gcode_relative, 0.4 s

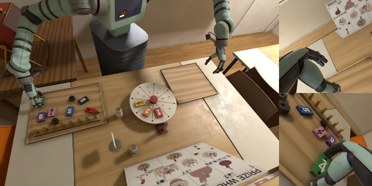R 143 -648 22, 1 0 -100, 94 -35 1, 65, tips 13 0 104, 18 78 105, 3 79 105. L 622 192 192, -7 -29 -96, -97 25 -1, 58, tips 13 -4 105, 18 -75 105, 4 -75 105. Base. Camera 765 -479 706, -40 39 -83, 62 78 7

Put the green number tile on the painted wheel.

T1 G91 G1 X0.7 Y-0.2 Z-0.4 A0.0 B0.0 C0.0 S52.9
T1 M100 (thumb) 0.0 6.8 0.0
T1 M100 (index) 0.0 -7.9 0.1
T1 M100 (middle) 0.1 -7.8 0.0
T2 G91 G1 X0.0 Y0.0 Z0.0 A0.0 B0.0 C0.0 S58.5
